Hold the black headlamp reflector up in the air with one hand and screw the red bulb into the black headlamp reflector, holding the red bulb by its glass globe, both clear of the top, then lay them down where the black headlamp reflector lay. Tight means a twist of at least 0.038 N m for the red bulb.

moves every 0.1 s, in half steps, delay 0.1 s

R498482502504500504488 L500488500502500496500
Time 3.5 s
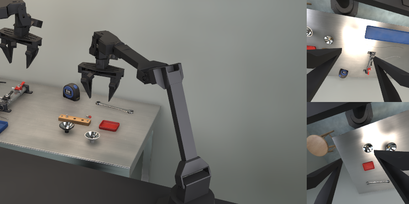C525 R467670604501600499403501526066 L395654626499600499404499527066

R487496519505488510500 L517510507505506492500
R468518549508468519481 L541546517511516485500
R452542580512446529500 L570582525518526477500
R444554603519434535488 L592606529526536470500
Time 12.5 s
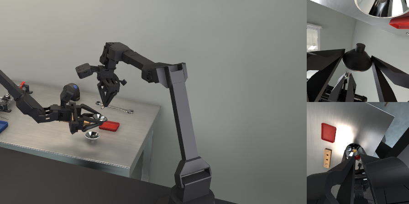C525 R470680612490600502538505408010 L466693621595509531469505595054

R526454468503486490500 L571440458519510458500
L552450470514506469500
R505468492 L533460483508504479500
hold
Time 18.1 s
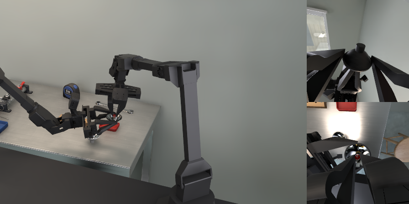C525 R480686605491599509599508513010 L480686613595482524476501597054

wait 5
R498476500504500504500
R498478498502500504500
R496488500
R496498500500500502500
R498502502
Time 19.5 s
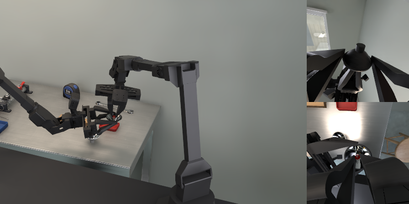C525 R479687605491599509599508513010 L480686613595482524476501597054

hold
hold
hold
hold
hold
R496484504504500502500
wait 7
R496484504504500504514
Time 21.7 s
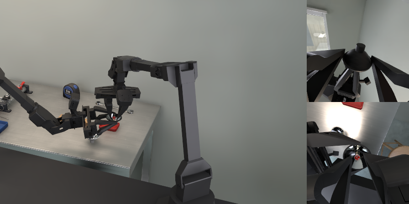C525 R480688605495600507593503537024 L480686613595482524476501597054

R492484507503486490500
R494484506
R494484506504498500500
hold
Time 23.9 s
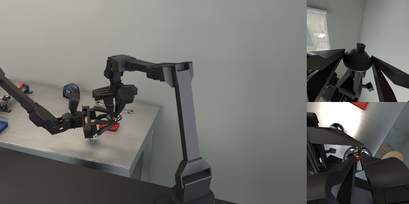C525 R479689606501600506590497544010 L480686613595482524476501597054

R494486506505632512500
R494486506505644512500
R496486506505646514500
R496486506505646514500
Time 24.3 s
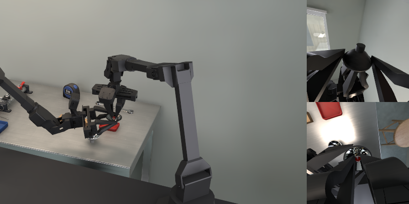C525 R479689606501600506596501470010 L480686613595482524475501597054

R494486506505646514500
R496486504503646512500
R496486504503646512500
R496486502503646512500
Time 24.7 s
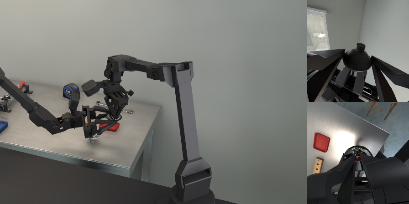C525 R479689606501600506537506407010 L480686614595482524475500597054

R494486504503646514500
R494486504505648514500
R494486504505648514500
R494486504503646514500
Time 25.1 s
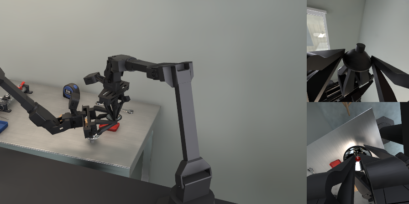C525 R479689606501600506452506413010 L480686614595482524475500597054

R494488504503646514500
R494488504503648514500
R494488504503648512500
R494488504503646512500
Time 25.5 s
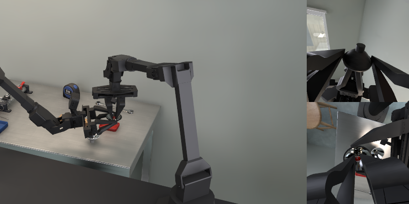C525 R479689606501600506402502483010 L480686614595482524475500597054

R494488504503646512500
R496488504503646512500
R496488504503646512500
R496486504503648512500
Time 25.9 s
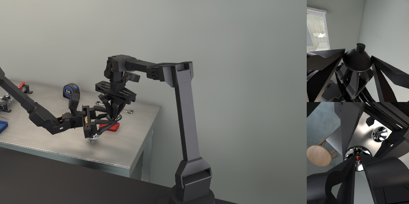C525 R479689606501600506424497565010 L480686614595482524475500597054

R496486504503648512500
R496488504503646512500
R496488506505646512500
R496488506505644512500
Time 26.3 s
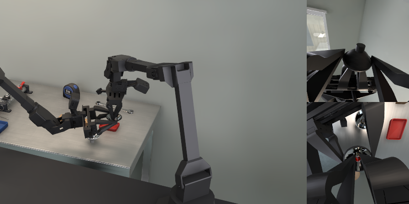C525 R479689606501600506503494600010 L480686614595482524475500597054

R496486506505628512500
R496486504505604510509
R496486504505566508500
hold
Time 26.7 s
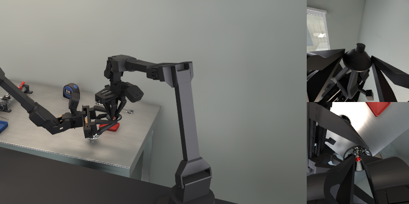C525 R479689606501600506569495572019 L480686614595482524475500597054

hold
R498486502502494502500
R498486502502454498500
R498486502504406496500
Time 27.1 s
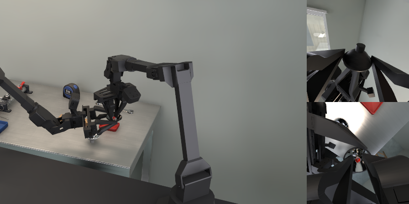C525 R479689607500600506573495568019 L480686613595482524476500597054

R496486504504372494500
R496486504503360492500
R496486502503358492500
R496486502503358492500
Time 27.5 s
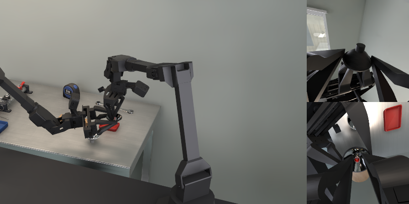C525 R479689607500600506508493599019 L480686613595482524476500597054

R498486502503358492500
R498488502503356492500
R498488502503356492500
R498488502503358492500
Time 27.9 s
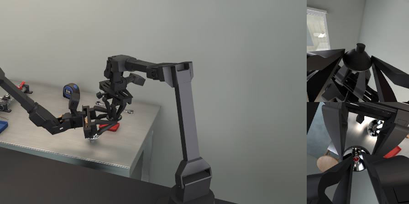C525 R479689607500600507429496571019 L480686613595482524476500597054

R498488502501358492500
R498488502501356492500
R498488502501356492500
R498486502503358492500
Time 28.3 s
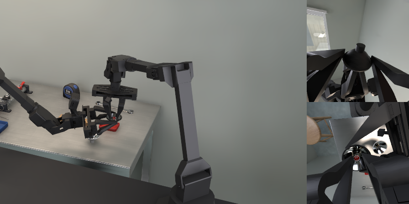C525 R479689606500600506400501492019 L480686613595482524476500597054

R498486504503358492500
R498486504503358492500
R498486504503358492500
R498486504503358492500
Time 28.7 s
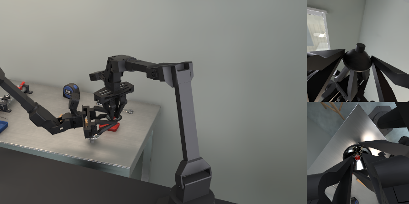C525 R479689606500600506441505419019 L480686613595482524476500597054

R498486504503358492500
R498486504503358492500
R498486504503356492500
R498486504503356492500
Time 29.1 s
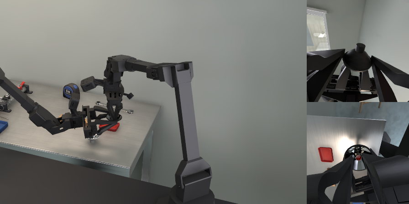C525 R479689606500600506523506403019 L480686613595482524476500597054

R498486504503356492500
R498486504503356492500
R498486504503356492500
R498486504503358492500
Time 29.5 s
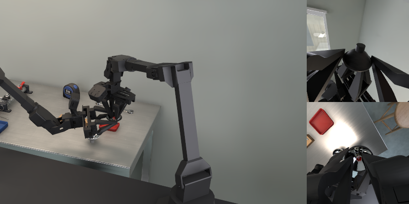C525 R479689606500600506589503455019 L480686613595482524476500597054

R498486504503358492500
R498486504503366492500
R498486504504404496500
hold
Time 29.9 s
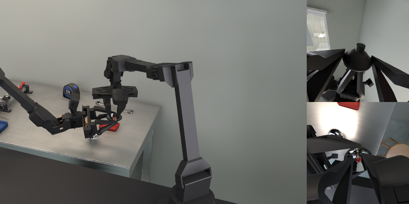C525 R479689606500600506593497536019 L480686613595482524476500597054

hold
hold
R500486500502498500500
R502486498500498500500
hold
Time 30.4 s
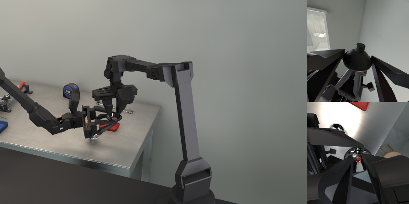C525 R479689606500600506588497547019 L480686613595482524476500597054

hold
hold
R498486502502500502500
hold
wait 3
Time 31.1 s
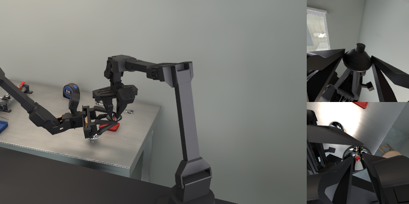C525 R480689606502600505588496547019 L480686613595482524476500597054

R498486502502500502489
hold
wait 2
R498486504504526504497
R498486504504574506500
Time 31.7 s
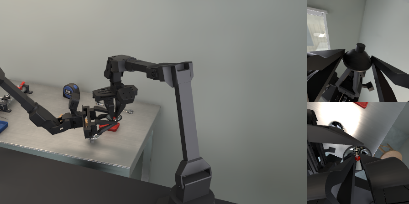C525 R480689605502600505588496547010 L480686613595482524476500597054

R498486504505618508500
R498486504505642510500
R498486504505646510500
R498486506505648510500
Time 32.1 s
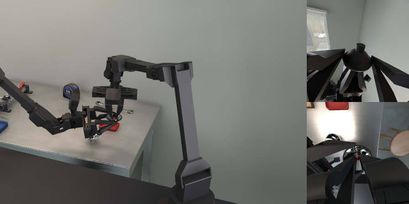C525 R479689605502600505600499493010 L480686613595482524476500597054

R500486506505648510500
R500486506505646510500
R500486506505648510500
R500486506505648510500
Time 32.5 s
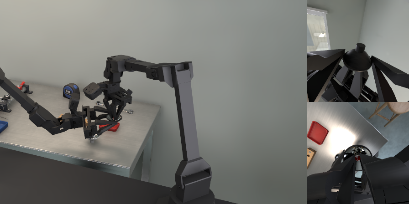C525 R479689605501600505566502425010 L480686613595482524476500597054

R502486506505646510500
R502486506505648510500
R502486506505648510500
R502486506505650510500
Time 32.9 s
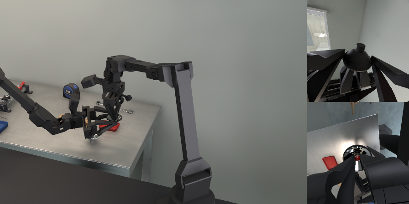C525 R479689605501600505473505404010 L480686613595482524476500597054

R500486506505648510500
R500486506505648510500
R500486506505648510500
R500486506505648510500
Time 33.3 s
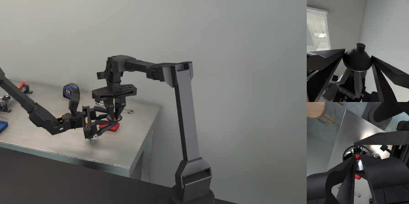C525 R479689605501600505408503461010 L480686612595482524476500597054

R498486504505646510500
R498488504505646510500
R498488504505646510500
R496488504505648510500
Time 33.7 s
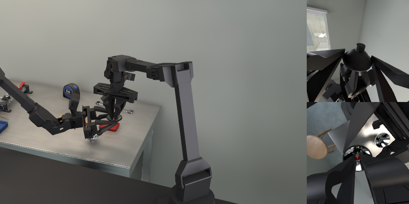C525 R480689606502600505407500537010 L480686613595482524476500597054

R496488504505648510500
R496488504505646510500
R496488504505646510500
R496488504505646510500
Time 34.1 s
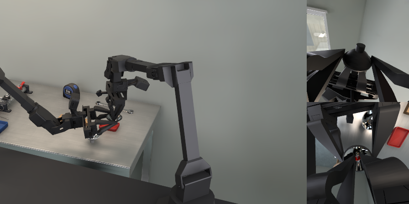C525 R480689606502600505481496598010 L480686613595482524476501597054

R496488504505636510500
R496488504505618508500
R496486504505586508509
R496486504504548506500
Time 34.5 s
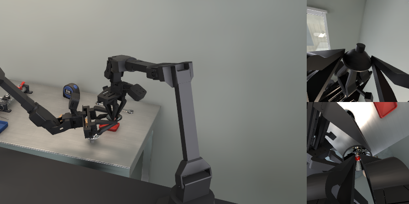C525 R480689606502600504559495581010 L480686613595482524476501597054

R496486504504520504500
hold
R498486504504476500500
R498486504504428498500
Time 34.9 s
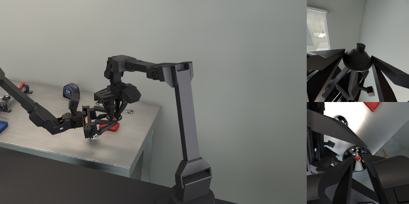C525 R480689606502600505574496567019 L480686613595482524476501597054

R498486504502386496500
R496486502502362494500
R496486502502358494500
R496486502502358494500
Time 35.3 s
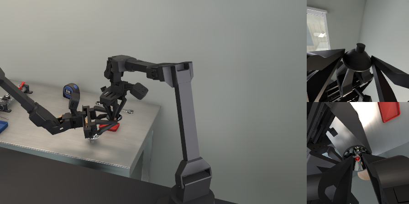C525 R480689606502600505529495596019 L480686613595482524476501597054

R496486502502358494500
R496486502502356494500
R496486502502356494500
R496486502502356494500
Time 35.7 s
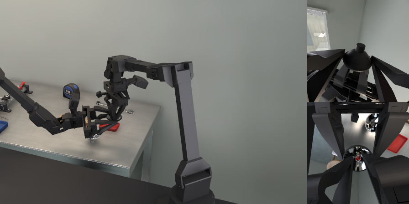C525 R480689606502600505456496590019 L480686613595482524476501597054

R496486502502356494500
R496486502502356494500
R496486502502356494500
R496486502502358494500
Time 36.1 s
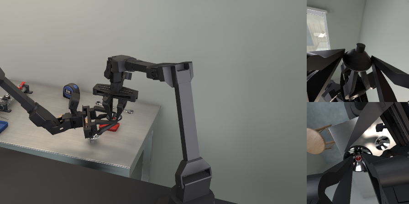C525 R480689606502600505401501514019 L480686613595482524476501597054

R496486502502356494500
R496486502502356494500
R496486502502356494500
R496486502502356494500
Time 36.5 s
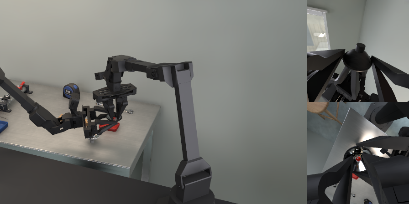C525 R480689606502600505418504442019 L480686613595482524476501597054

R496486502502356494500
R496486502502356494500
R496486502502358494500
R496486502502356494500
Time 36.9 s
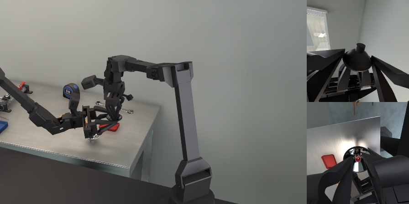C525 R480689606502600505502505400019 L480686613595482524476501597054

R496486502502356494500
R496486502502356494500
R496486502502356494500
R496486502502358494500
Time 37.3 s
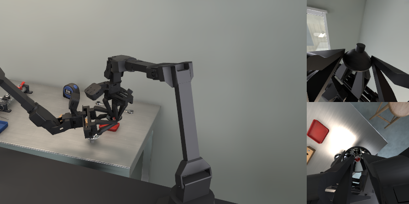C525 R480689606502600505570502428019 L480686613595482524476501597054

R496486502502358494500
R496486502502356494500
R496486502502382496500
R496486502502428498500
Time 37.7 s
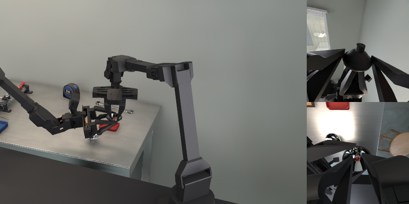C525 R480689606502600505600498506019 L480686613595482524476501597054

hold
hold
hold
R496486500
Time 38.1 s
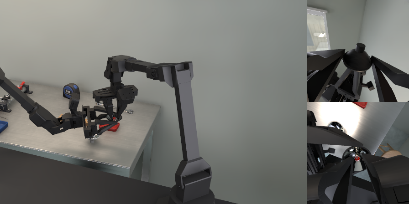C525 R480689606502600505588496547019 L480686613595482524476501597054

R496486498502500502500
hold
hold
R498486500502500502490
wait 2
R498486500502500504497
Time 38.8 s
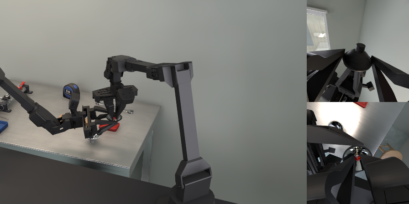C525 R480689605502600505588496547010 L480686613595482524476501597054

hold
hold
R498486500502526504500
R498486502502572506500
R498486502505618508500
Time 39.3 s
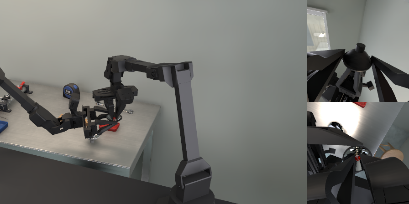C525 R480689605502600504592497540010 L480686613595482524476501597054

R498486502505640508500
R498486502505646508500
R498486502505646510500
R498486504505646510500
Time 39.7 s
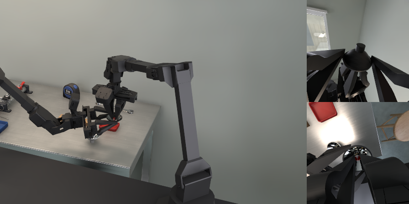C525 R479689605502600504592500460010 L480686613595482524476501597054

R500486504505648510500
R500486504505648510500
R500486504505648508500
R500486504505648508500
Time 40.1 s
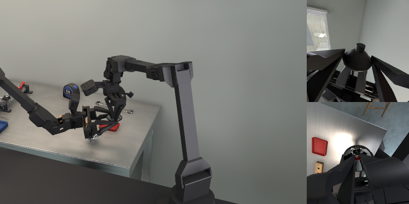C525 R479689605501600504528504404010 L480686613595482524476501597054

R500486504505648508500
R500486504505648508500
R500486504505648510500
R498486504505646510500
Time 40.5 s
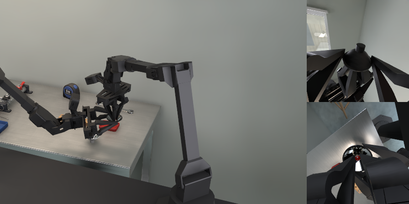C525 R479689605502600504442504419010 L480686612595482523476501597054

R498486504505646510500
R498488504505648510500
R498488502505648510500
R498488502505648510500
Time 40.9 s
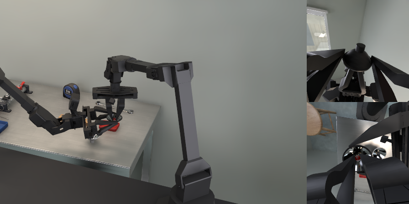C525 R480689605502600504400502493010 L480686612595482523476501597054

R498488502505648510500
R496486502505646510500
R496486500505646510500
R496486500505646510500
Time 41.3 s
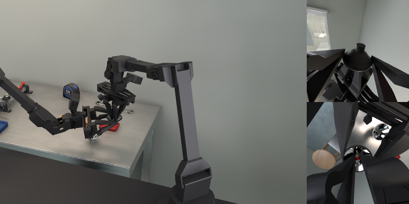C525 R480689605502600504424498565010 L480686613595482524476501597054

R496488500505646510500
R496488500505646510500
R496488500505646510500
R496488500505636508500
